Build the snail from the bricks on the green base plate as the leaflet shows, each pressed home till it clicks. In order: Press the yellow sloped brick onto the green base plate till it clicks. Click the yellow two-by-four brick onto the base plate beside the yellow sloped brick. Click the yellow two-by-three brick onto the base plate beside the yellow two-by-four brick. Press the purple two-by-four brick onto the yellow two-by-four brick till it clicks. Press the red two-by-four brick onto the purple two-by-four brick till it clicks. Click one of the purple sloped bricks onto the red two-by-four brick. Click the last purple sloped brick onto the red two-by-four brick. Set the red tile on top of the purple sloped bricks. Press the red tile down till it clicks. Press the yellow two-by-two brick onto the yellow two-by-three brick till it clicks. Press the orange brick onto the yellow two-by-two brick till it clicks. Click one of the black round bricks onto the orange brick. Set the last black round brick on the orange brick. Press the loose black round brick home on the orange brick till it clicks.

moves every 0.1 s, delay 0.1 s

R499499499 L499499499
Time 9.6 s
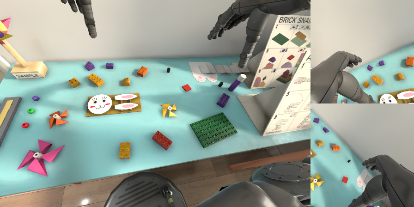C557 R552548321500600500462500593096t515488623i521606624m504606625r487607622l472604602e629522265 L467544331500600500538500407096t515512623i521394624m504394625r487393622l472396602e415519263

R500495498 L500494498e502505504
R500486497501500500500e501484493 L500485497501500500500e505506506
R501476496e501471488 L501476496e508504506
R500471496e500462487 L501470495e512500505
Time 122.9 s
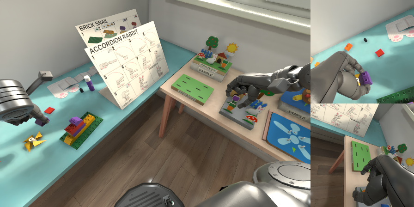C551 R581590326500600500461500592028t515517624i515576625m506544574r490540566l479539560e620508240 L402611311502600509594501465016t514475624i515434626m507455562r490457556l478458551e377546237

L534495493504505497500
L528500494503504498500
L522506496502503498500
L517511497502502499500
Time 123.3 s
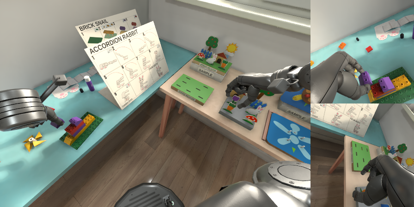C551 R581590326500600500461500592028t515517624i515576625m506544574r490540566l479539560e620507240 L420608308507599516591500458016t514475624i515434626m507455562r490457556l478458551e379546241

L509516498501501499500
L503517499
L499512499
Lt503482495
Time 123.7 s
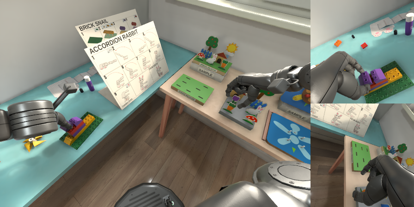C551 R581590326500600500461500592028t515517624i515576625m506544574r490540566l479539560e620507240 L425614307508598517590500456016t514475624i515434626m507455562r490457556l478458551e380549244

L499500500
hold
hold
L500500502500498500500
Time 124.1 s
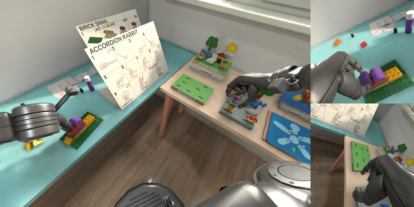C551 R581590326500600500461500592028t515517624i515576625m506544574r490540566l479539560e620507240 L425615307508598517590500456016t516475624i515434626m507455562r490457556l478458551e380550244

L501502505501497500500e505498508
L501503504
L500503502
L499503500
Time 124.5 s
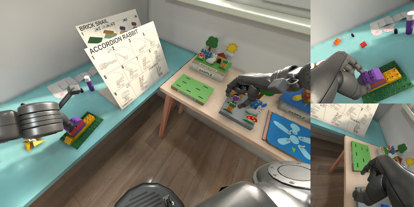C551 R581590326500600500461500592028t515517624i515576625m506544574r490540566l479539560e620507240 L425616309508598518591500459016t516475624i515434626m507455562r490457556l478458551e381550246

L499503499
hold
hold
L499498499
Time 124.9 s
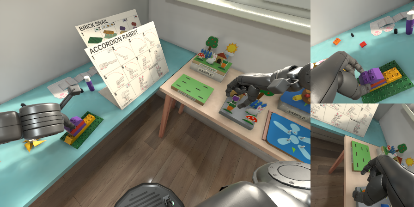C551 R581590326500600500461500592028t515517624i515576625m506544574r490540566l479539560e620507240 L425617309508598518591501459016t516475624i515434626m507455562r490457556l478458551e381550247

L499496500
L499496500500502500500
L499498500500503500500
L499500500
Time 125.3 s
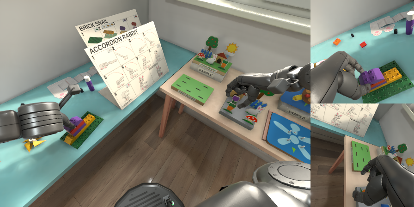C551 R581590326500600500461500592028t515517624i515576625m506544574r490540566l479539560e620507240 L425616309508598518591500458016t516475624i515434626m507455562r490457556l478458551e381550246

L499502500
L499503499
L500503499
hold
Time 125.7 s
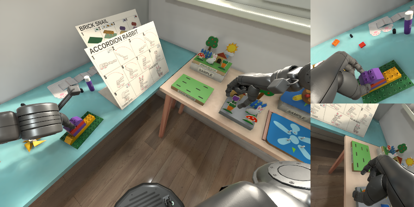C551 R581590326500600500461500592028t515517624i515576625m506544574r490540566l479539560e620507240 L425616309508598518590500456016t516475624i515434626m507455562r490457556l478458551e381550246

hold
hold
L499503500t502473491i505527489m500500501r500500501l500501501
L499505500t504462484i507537481
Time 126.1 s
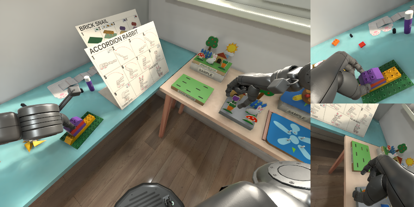C551 R581590326500600500461500592028t515517624i515576625m506544574r490540566l479539560e620507240 L425617309508598518590500456016t516475624i515434626m507455562r490457556l478458551e381551246

L500507499t503461483i505538480
L500508499t503461483r500500499l501500499
L500510498t505461483
L499510498
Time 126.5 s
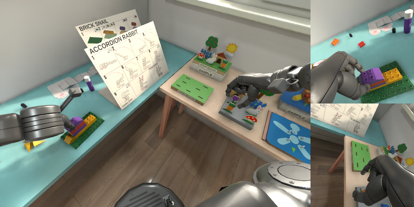C551 R581590326500600500461500592028t515517624i515576625m506544574r490540566l479539560e620507240 L425618309508598518590501456015t514474624i517435625m507455563r490457557l478459552e381552246

L499510498
L499511499
hold
L499510499
L498505499
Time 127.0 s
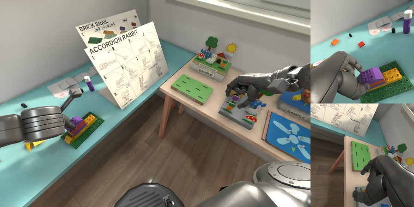C551 R581590326500600500461500592028t515517624i515576625m506544574r490540566l479539560e620507241 L425618309508598519590501456014t514473624i516434625m507455563r490457556l478459551e381552247

L498501499
L498500499
hold
hold
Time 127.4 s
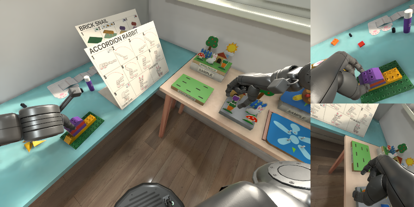C551 R581590325500600500461500592028t515517624i515576625m506544574r490540566l479539560e620507240 L425618309509598518590500456014t514473624i516434625m507455563r490457556l478459551e381552246

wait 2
Lt503469488i505535484
Lt502479495i502518496m500501501
Lt501502502i499493502m500501505r500501502l500500501
Lt500524502i499469501m500502508r500502506l501501503
Lt499534500i499463498m499501509r500503506l501502506
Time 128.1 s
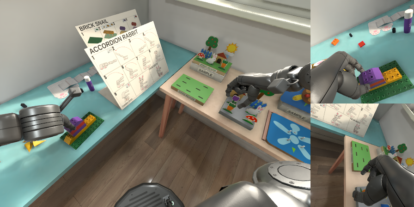C551 R581590326500600500461500592028t515517624i515576625m506544574r490540566l479539560e620507240 L425618309508598518590500456017t514475625i516431627m507456566r490458557l478459551e381552246

Lt501531498i500470496r500501507l500501504
Lt501520496m500500504l500501503
Lr500499503l500500502
Li500497499r500500502
